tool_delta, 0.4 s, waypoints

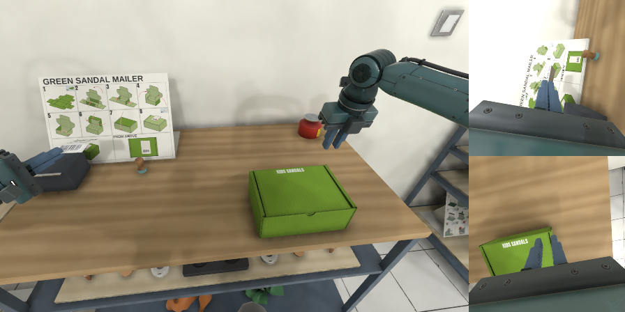R 259 323 472, -3 98 21, 99 0 12, 18. L -444 323 427, 39 1 92, 0 100 -1, 0. Base. Head 4 38. Camera 493, 0 61 79, 100 0 0

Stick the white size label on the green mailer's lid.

R500500500 L629475561498501499499 B500500500 E499500
